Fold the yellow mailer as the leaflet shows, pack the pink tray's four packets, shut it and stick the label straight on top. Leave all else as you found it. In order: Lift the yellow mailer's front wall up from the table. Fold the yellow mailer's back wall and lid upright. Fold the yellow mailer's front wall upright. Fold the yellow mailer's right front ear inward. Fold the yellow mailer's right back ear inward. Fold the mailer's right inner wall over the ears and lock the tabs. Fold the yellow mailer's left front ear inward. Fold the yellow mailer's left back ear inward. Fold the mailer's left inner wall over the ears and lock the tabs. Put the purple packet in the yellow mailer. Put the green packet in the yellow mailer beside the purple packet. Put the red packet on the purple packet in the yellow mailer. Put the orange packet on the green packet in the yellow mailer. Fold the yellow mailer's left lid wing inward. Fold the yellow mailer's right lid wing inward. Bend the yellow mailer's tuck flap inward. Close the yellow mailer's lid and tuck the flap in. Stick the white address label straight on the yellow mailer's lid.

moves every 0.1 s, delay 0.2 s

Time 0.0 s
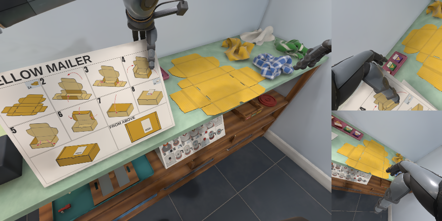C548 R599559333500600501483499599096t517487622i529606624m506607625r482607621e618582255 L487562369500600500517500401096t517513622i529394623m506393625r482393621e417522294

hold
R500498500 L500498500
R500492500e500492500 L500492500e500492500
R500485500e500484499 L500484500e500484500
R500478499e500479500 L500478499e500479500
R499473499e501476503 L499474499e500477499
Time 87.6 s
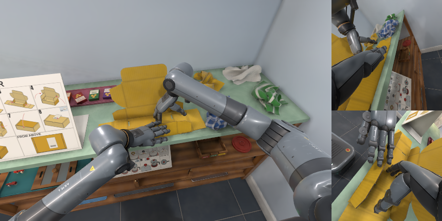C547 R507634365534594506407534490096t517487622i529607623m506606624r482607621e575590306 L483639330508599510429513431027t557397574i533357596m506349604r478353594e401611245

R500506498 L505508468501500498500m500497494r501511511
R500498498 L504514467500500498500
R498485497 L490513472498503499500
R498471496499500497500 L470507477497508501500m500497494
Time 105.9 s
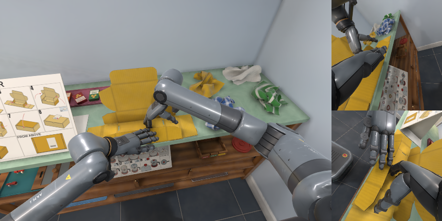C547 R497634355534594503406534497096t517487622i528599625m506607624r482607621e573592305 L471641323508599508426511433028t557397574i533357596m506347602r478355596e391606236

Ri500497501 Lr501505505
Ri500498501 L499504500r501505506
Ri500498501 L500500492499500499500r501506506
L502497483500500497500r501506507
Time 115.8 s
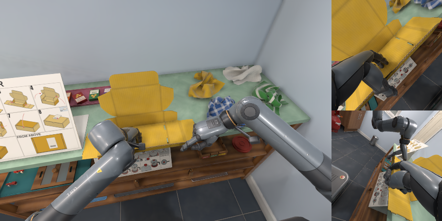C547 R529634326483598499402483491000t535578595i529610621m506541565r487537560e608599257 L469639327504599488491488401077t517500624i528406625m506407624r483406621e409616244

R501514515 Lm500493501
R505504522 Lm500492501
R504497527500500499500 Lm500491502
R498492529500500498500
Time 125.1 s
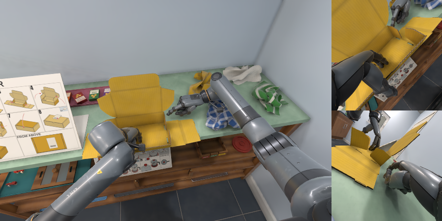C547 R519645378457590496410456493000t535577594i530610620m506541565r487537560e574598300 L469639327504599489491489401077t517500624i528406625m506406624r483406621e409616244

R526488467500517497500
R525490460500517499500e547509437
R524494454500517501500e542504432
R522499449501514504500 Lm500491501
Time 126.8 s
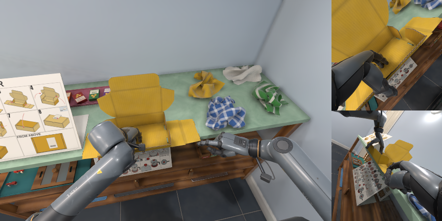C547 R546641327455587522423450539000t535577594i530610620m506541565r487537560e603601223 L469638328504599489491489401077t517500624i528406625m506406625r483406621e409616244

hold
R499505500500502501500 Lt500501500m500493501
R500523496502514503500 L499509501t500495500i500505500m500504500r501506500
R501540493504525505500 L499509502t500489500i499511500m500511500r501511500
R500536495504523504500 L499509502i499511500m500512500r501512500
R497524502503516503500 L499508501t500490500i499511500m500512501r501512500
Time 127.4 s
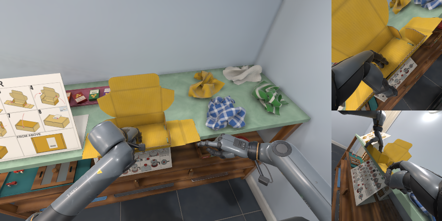C547 R546645326455585527427448545000t535577594i530610620m506541565r487537560e600602218 L469638328504599489491489401076t517500624i528407625m506407625r483407621e409616244

R494514514501509501500 L500509501t500505500i500504500m500512501r500505500
R493506521 L500509501i500505500m500511501r500505500
R495493518 L500509500i500504500m500505501
R497482510500499500500 L500509499m500505501
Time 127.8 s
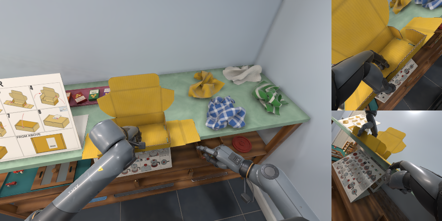C547 R545657329460582541443443559000t535577594i530610620m506541565r487537560e590608212 L469639330504599489490489401057t517492624i527421625m506417624r485422621e409616245

R495473507501496500500 L500509499m500505501
R492468508500491500500 L500509500t500501500
R489465514499484499500 L500509501i500502500m500500501r500501500
R486465519498478497500 L500509501t501486500i499509498m500502500r500504500
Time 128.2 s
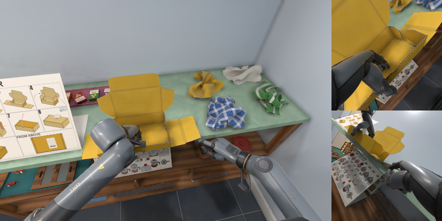C547 R543650333459582541442442557000t535577594i529610620m506541565r487537560e592608215 L469639331504599489490489401059t517497624i526424625m506420624r485424621e409616246

R482466523497474495500i500501500 L500509501t501471498i499515496m500505499
R478469524496471494500 L500509501t502462494i498520495m500507499
R475472524497469493500 Lt502474495i499512497
R472474524498469492500 Lt502478494i499511498m500512500r500504500
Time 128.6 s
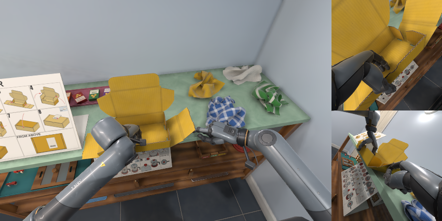C547 R537635339453585525425447539000t535577594i529609621m506541565r487537560e602606234 L469639332504599488491489401041t517485624i525433623m506424623r485427621e410616247

R467481522499472494500 Lt501489497i500505501r501511500
R464487520499475497500i500502499 Lt500497499i500501502m500506501r501515500
R471492514500482499500 Lt499502500i500496502m500500501
R481494508500489499500i500503499 Lt499501501i500499502m500502502r501509500
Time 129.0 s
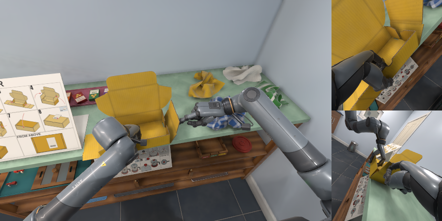C548 R524624349457590499410457499000t535577594i529609621m506541565r487537560e598601275 L470640332503599488490488401012t518471622i524448621m506437622r486433620e410616247

R492498503 Lt499502501i500499502m500500502
R497499501 Lr500504500
L499506498i500501501m500501502r500504500
hold
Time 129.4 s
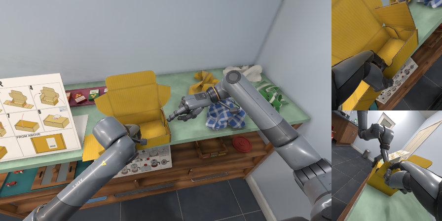C548 R517622352459591493410458486000t535577594i530611620m506541565r487537560e594600282 L470640332504599487490487401015t518474623i524446623m506439622r487444621e410616247

Ri500499500 Lr500503500
Rt500495506m500499503
Rt497475522i500498502m500499520r500497511
Rt490439531i499494503m500523550r500508541
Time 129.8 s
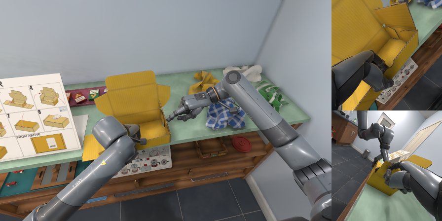C548 R517622352458591493410458486000t535577595i530610620m506541565r487537560e594600282 L470640332504599487491488401015t518475623i524448624m506441623r487448621e410616247

Rt487426522i499494503m500554554r497542559
Rt485439507i500498501m500564536r495568547
Rt490463496i500501500m500545510r495555520
Rt494482496m500521500r497528501
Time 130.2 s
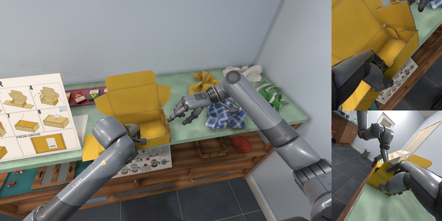C548 R517622352458591493410458486041t527525626i529605623m506560614r487544602e594600282 L470640332504599487491488401015t518476623i524448624m506441623r487449621e410616247

Ri500502499r499514498
Rt499502501i500499501m500499500r500504499
R495499502500497502500i499492501m500496500r500498499 Lt499500500
R489498505500495503500m500496500r500497499 L499508498i500499500
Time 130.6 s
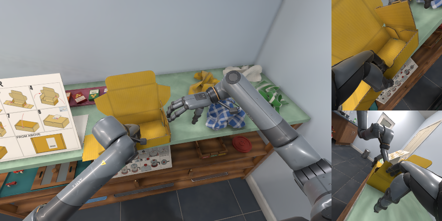C548 R517622352458591493410458486096t517488622i529605624m506606625r483602622e594600282 L470640332504599487491488401015t518476623i524448624m506441623r487449621e410616247

R485499506499494504500t500505501i499494501m500495500r500496500
R485499505499494504500i500495500m500496500r500495500 L499509497
R486500503499496504500t500504500m500496500 L499509497
R487502500499498504500t500504500m500495500r500495500
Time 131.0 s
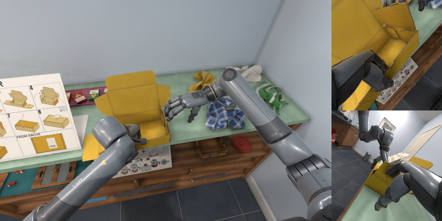C548 R513621353455589490413454481088t517493624i528597625m506599625r483600621e590601286 L470640332504599487491488401015t517476623i524448624m506442623r487449621e410616247

R488504498499500504500i500496500m500495500r500495500
R488504498499501504500t500503500i500496500m500495500r500495500
R489505498498500504500t500503500i500496500m500495500r500495500
R490506498498500504500t500503500i500496500m500495500r500495500
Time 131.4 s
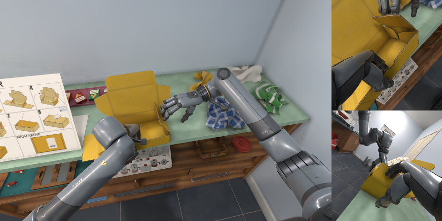C547 R508622354450586487417448478076t517499624i528590625m506592625r483593621e586602288 L470640332504599488491488401015t517476623i524448624m506442623r487449621e410616247

R490507498499500505500t499503500i500496500m500495500r500495500
R490508498499501505500t499503499i500496499m500495500r500495500
R491508498499501504500i500496499m500495500r500495500
R492507498499500503500t500503500i500495500m500495501r500495500
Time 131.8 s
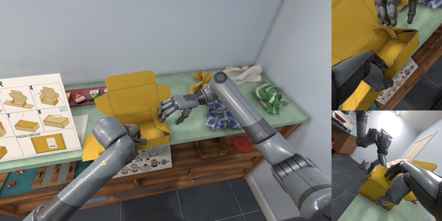C547 R504623353444582485421442479066t517502624i527584625m506585624r484587621e584605287 L470640332504599488491488401015t517476623i524448624m506442623r487449621e410616247

R493507499499500502500t500506500i499495500m500496500r500495500 Lt499500500
R494507499499500501500t500506500i500495500m500496500r500495500
R494506499499500501500t500505500i500496500m500495500r500495500
R494506499t500505500i500496500r500495500
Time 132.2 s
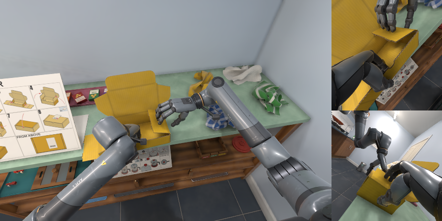C547 R501626352439578485425437481055t517506624i526578624m506578624r484581621e581607286 L470640332504599488491488401015t517477623i524448624m506442623r487449621e410616247

R495506500501500497500t500505500i500496500m500502501r500495500
R495505501502500491500t500505500i500496500m500503501r500495500
R494504502503500486500t500505500i500501500r500495500
R494503503505500483500t500505500r500495500
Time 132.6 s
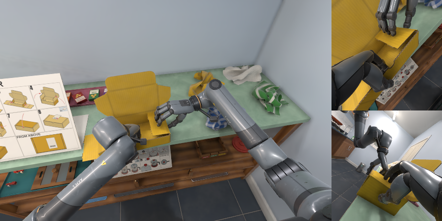C547 R499628351439578485425437481044t517513624i526573624m506575624r485575621e580608286 L470640332504599488491488401015t517477623i524448624m506442623r487449621e410616247

R495505503505500481500t500501500r500495500
R496507503505500481500t500506500i500496500m500498500r500499500
R497510502505500481500r500499500
R498512501505500481500r500499500
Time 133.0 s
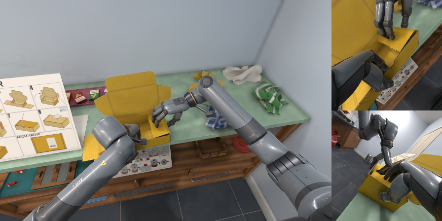C547 R497629352458590489413457478042t517517624i526574624m506577625r485570621e581604290 L470640332504599488491488401016t517477623i524448624m506442623r487449621e410616247

R499513501505500481500t500506499i500496500m500497500
R500512501505500483500i500496500m500497500r500498500
R501509501504500487500i500495499m500497499
R502505501502500491500t500504499i500495499m500497499r500497499
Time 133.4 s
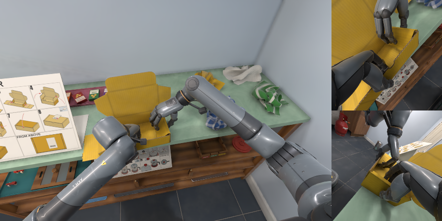C547 R498634353487599497404487475033t517522623i526570624m506574625r485569621e581599295 L470640332504599488490488401016t517477623i524448624m506442623r487449621e410616247

R503503501501500494500t500505499i500495499r500499500
R504502501501500497500t501505499m500498500r500499500
R504501502501500498500t501505499i500494499m500498500r500499500 Lt500499500
R503500502t501505499m500498500
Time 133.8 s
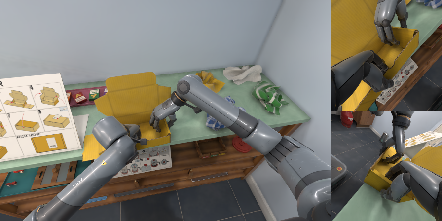C547 R499635353499600499403499475026t517526622i525567624m506570624r486567621e581597297 L470640332504599488490488401016t517477623i524448624m506442623r487449621e410616247

R503499502t500505500i499492499m500497500r500498499
Rt500506499i499491498r500498500
R503499501t500508499i499489498m500496500r500498500
R502499501t501509498i499488497m500496499
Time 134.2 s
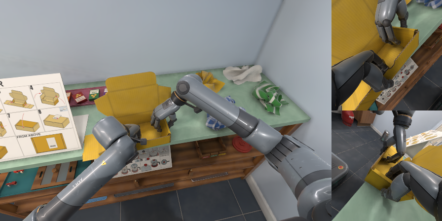C548 R499635353500600500403500475021t517530622i525567624m506568624r486566620e581597297 L470640332504599488490488401016t517477624i524448624m506442623r487449621e410616247

Rt501510498i499487497m500495499r500497499 Li500498501
Rt501511497i499487496m500495499
Rt501512497i499486496m500495499
Rt501514496i499486496m500495499r500499500
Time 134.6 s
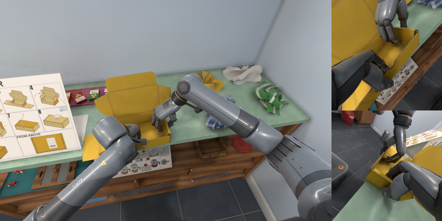C548 R500635353500600500403500475017t517532622i525564625m506565624r486565621e581597297 L470640332504599488490488401016t517477624i524448624m506442623r487449621e410616247

Rt502515495i499485495m500495498
Rt502516495i499484495m500494498r500499500
Rt502517495m500494498
Rt502517494i499483494m500494498r500498500
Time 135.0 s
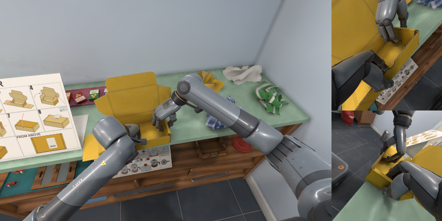C548 R500635353500600500403500475014t517533622i525563625m506564624r486564620e581597297 L470640332504599488490488401016t517477624i524448624m506442623r487449621e410616247

Rt502519493i499482493m500493497
L500504495t500499500i500496501m500497502r500498501
Rt502521492i498481493m500492497r500498499 L501494490t500502500i501488502m500491502r499490501
L503480488t500506500i502482501m500486501r498479501
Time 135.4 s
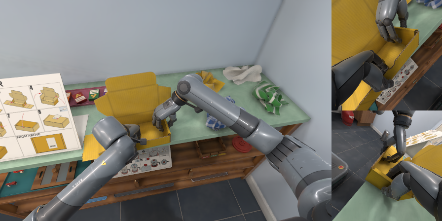C548 R500635353500600500403500475012t517534622i525562625m506562624r486562620e581597297 L470640332504599488490488401016t517477624i524448624m506442623r487449621e410616247

Rt503522491i498481492r500497499 L504462492t500507500i502480500m500485500r498476500
R501500500t504524491r500498500 L507458496i501485499m500489500r499485499
R503500501 L512467498502499501500r499492499
R508500503500499500500t504525490i498480492m500492497 L522478498505498501500
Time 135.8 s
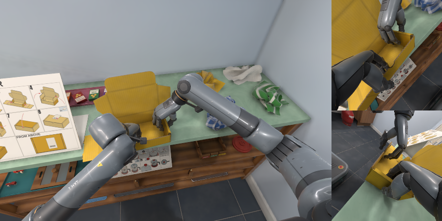C548 R500635353500600500403500475010t516534622i525560625m506561624r486562620e582597297 L471631328504599486491487401035t517481624i526431625m506429624r485430622e411616248

R516500506500498500500t504525489i498479491r500497499 L537484498510495502500m500499500
R522500508500498500500 L549487498513494503500
R525501509500498500500t505527488i498479490m500491496r500496499 L554489499515494503500e527499523
R523501509500498500500e509492500 L553493502514494502500e529497523
